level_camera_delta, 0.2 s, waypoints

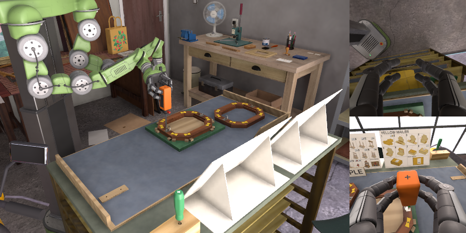R -54 505 1204, 51 46 -73, -81 0 -58, 35, tips 19 -26 146, 18 25 145, -18 27 145, -18 -24 145. L -112 648 1659, 0 100 0, 88 0 47, 32, tips 19 24 146, 18 -24 147, -18 -24 147, -18 24 147. Base. Camera 1633, -1 46 89, 100 2 0

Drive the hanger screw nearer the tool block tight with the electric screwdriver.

R500509500500500501485t500534483i500454473m500453473r500545473 L500500500500500500499i500500499m500500500r500501500 B500500500
